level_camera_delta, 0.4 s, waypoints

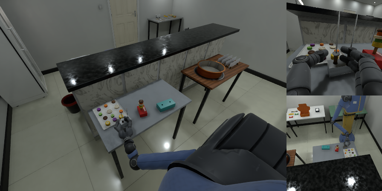R -178 877 657, -34 5 94, 94 1 34, 35, tips 0 -30 176, 15 28 178, -15 28 178. Base. Head -38 42. Camera 955, 0 67 74, 100 0 0

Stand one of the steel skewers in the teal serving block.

R500500500500499500487t500508500i500493500m500493500 B500500500
